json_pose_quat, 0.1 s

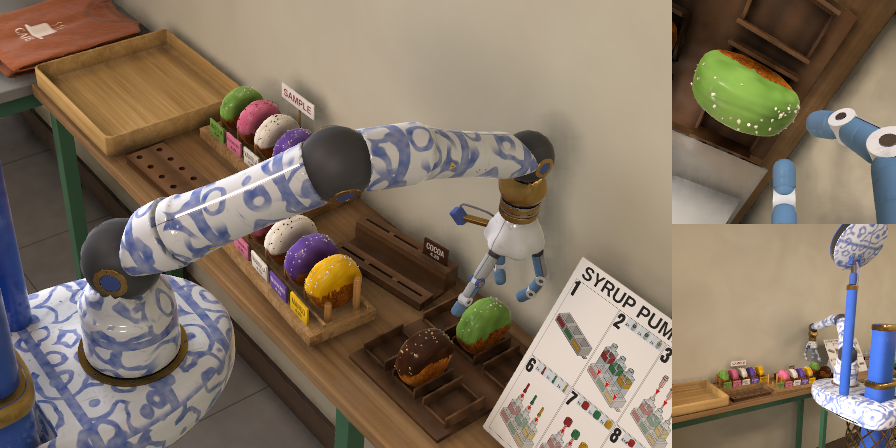R 595 -226 116, 0 0 -100, 100 0 0, 87, tips 0 -101 137, 23 13 147, -23 13 147. Base. Camera -367 -1026 1170, 49 63 -61, 81 -59 3
{"arm": {"position": [0.595, -0.226, 0.116], "rotation": [0.001, 0.707, 0.708, 0.002], "gripper": 0.087, "thumb": [0.000, -0.101, 0.137], "index": [0.023, 0.013, 0.147], "middle": [-0.023, 0.013, 0.147]}, "base": [0.000, 0.000, 0.000]}

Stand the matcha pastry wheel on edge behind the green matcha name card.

{"arm": {"position": [0.595, -0.227, 0.088], "rotation": [0.001, 0.704, 0.710, 0.002], "gripper": 0.086, "thumb": [0.000, -0.101, 0.138], "middle": [-0.023, 0.014, 0.147]}}
